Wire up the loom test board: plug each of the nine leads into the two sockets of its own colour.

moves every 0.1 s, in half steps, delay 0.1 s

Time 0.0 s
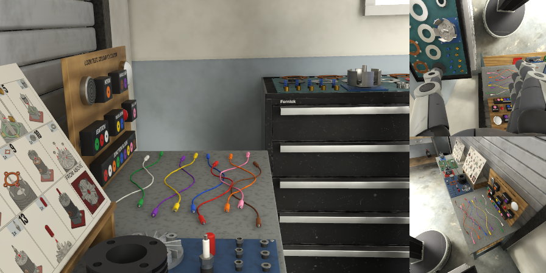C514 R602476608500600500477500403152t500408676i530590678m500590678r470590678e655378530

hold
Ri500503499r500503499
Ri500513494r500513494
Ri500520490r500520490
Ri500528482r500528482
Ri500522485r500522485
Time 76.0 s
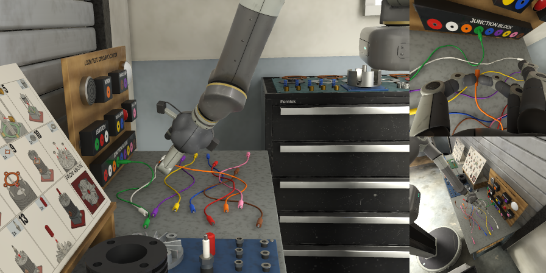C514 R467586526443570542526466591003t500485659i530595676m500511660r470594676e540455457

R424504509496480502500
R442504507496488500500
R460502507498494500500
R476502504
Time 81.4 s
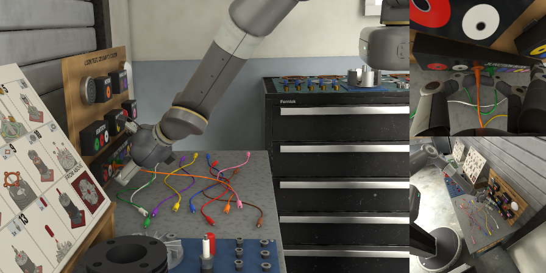C514 R445590529436561547524458587003t500486657i530613667m500512659r470610669e540476451

R496492502498500488500i500492505r500495503
R492494502i500492505m500467475r500494503
R488496502i500492505r500494503
R482496502i500493504r500494503
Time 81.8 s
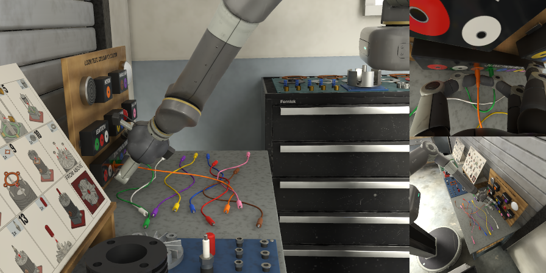C514 R444589529439565546521457588003t500486657i530603673m500512659r470603672e539473454

R478494504i500496502r500494503
R478494504
R474494504i500499500r500495502
R470492504
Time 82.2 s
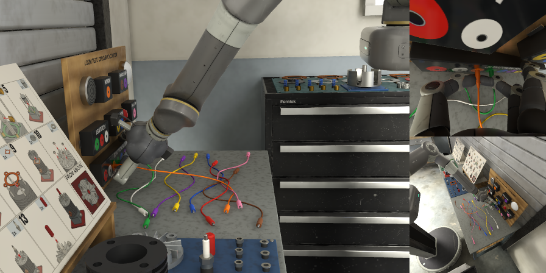C514 R444590529440565546521457588003t500486656i530599675m500512658r470598675e538474454

Ri500498501r500497501
Ri500497501
R482492500
R492492500
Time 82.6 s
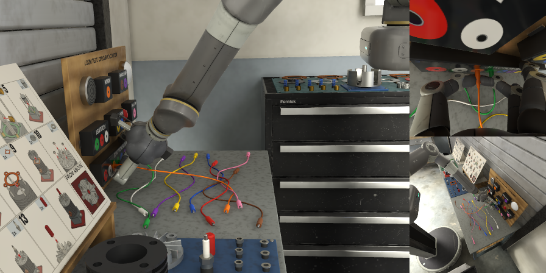C514 R444590529439565546521457588003t500486656i530596676m500512658r470595676e538474454

R498492498
R500494498
R498494500
hold
hold
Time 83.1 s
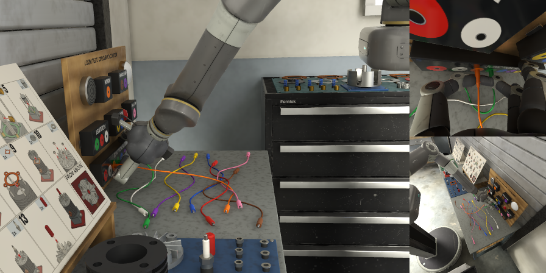C514 R444589529439564546521457588003t500486656i530595676m500512659r470595676e538473454

R500500500500500500500
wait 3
Rt500513492m500478486
Rt500502499m500495499
Rt500499500m500500501
Rt500498500m500501500
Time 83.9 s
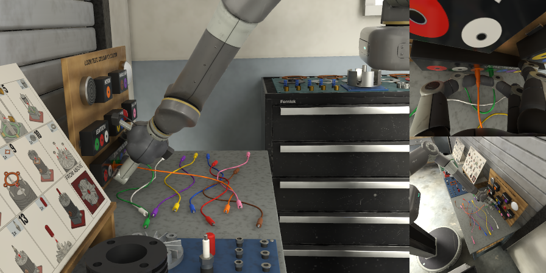C514 R444589529439564546521457588005t500485657i530595676m500513660r470595676e539473454

Rt500497499m500502499
Rm500502499
Rt500497499
Rt500499500
hold
R500496500t500500501i500512494m500501500r500512494
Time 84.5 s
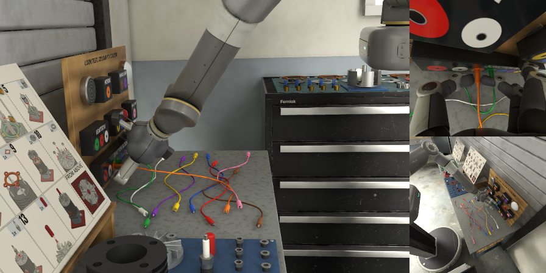C514 R444589529439564546521457588012t500481656i530595676m500516659r470595676e539473454

Rt500499501i500517491r500520489
R500496500t500499501i500520488m500502501r500520488
R502496498t500499501i500516489r500516489
R506490496500500502500i500512491r500510492
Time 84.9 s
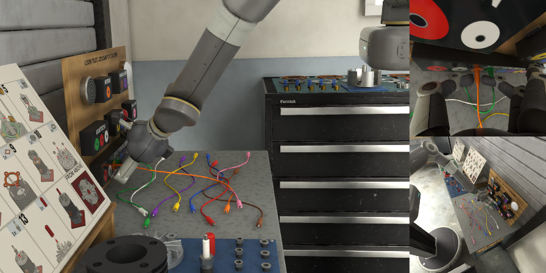C514 R444589529439565546521457588013t500480657i530611668m500517660r470613666e539472454

R514482494i500512491
R524474492i500506495r500504497
R532470496500502500500t500493500m500507500r500503497
R538472518498510500500t500488501m500512500r500503498
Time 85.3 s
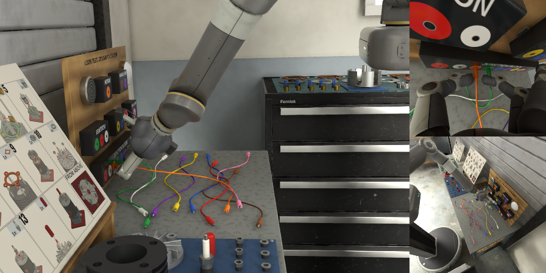C514 R448584527439564546522458588015t500480658i530623658m500518660r470622659e541466452

R543478543494518498500i500501499
R549486565490528498500t500493500
R549492577488534500500
R543496575488536502500
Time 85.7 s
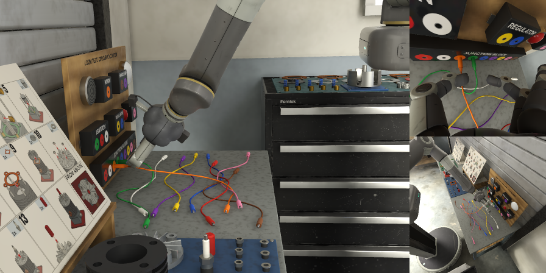C514 R458580538447567552536462585037t500469658i530624657m500529660r470625657e540459456

R535500572490536502500t500499500
R529506572496538500500
R523514576498540498500
R517518578500540498500
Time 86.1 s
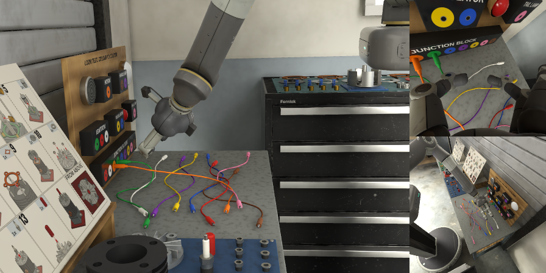C514 R466581555462570561559468574038t500468658i530625657m500530660r470624657e537466457

R513522586498540500500e478580518
R511528588490536508500e461536553
R509528584484530518500e451496581
R509526568484522522500r500500499e455464589
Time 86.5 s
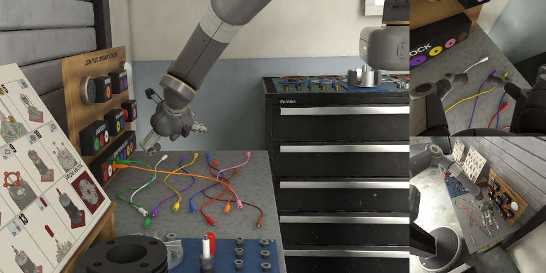C514 R470587573478573565579474555038t500468658i530625657m500530660r470624657e530476467

R505516548488514518500e465454584
R502508530494506510500r500501499
R500504516498502504500r500505496
R500502506r500505496
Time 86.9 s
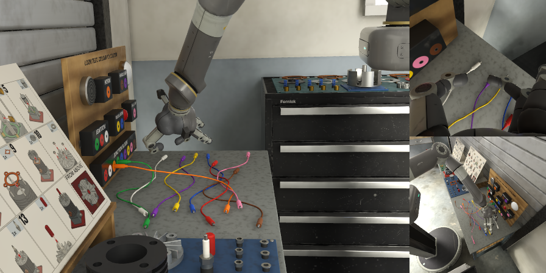C514 R471590583476575562587487549038t500468658i530625657m500530660r470621660e524470480

Rr500503497
hold
hold
R496504506r500503497
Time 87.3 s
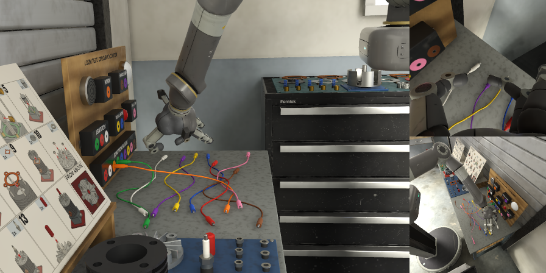C514 R470590584476575562587487549038t500468658i530625657m500530660r470623659e524470481

R492508514
R490514524
R486518528
R488522526r500503497
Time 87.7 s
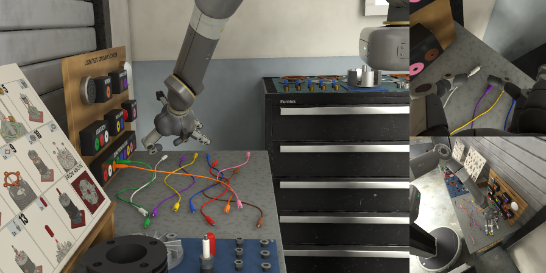C514 R469593587476575562587487548038t500468658i530625657m500530660r470623659e523474484

R490522522
R494524514
R496522508
R498518502
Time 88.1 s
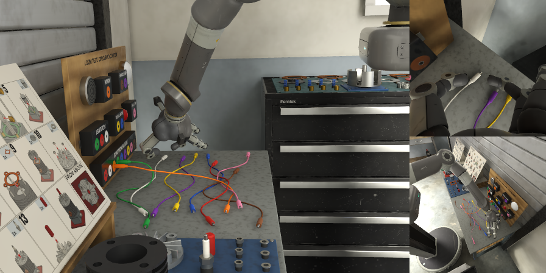C514 R467598591476575562587487548038t500468658i530625657m500530660r470622659e521479488

R498510500t500504500m500496500r500502498
R500506500t500505500m500495500
R500504500t500505500m500495500
R500502500m500495500r500503497
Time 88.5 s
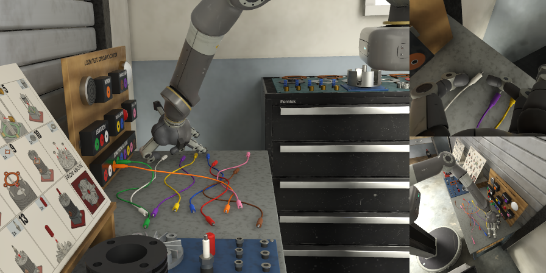C514 R466600592476575562587487548032t500471658i530625657m500526660r470621660e521481488

Rt500503500m500495500
Rm500495500
Rt500503500m500495500
Rt500504500m500495500
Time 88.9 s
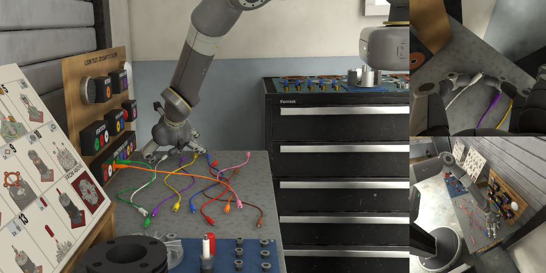C514 R466600592476575562587487549023t500474658i530625657m500521660r470621661e521480488

Rt500504500m500495500
Rt500504500m500495500
Rt500504500m500495500
Rt500504500m500495500
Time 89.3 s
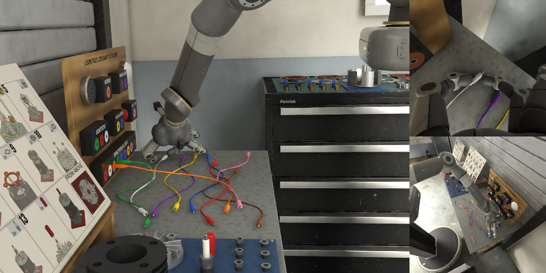C514 R466600592476575562587487549014t500478658i530625657m500515660r470621661e521480488

Rt500504500m500495500
R500504500t500500499m500499499
R500506500t500502498i500497502m500496498r500503498
R500506500i500495504r500501499
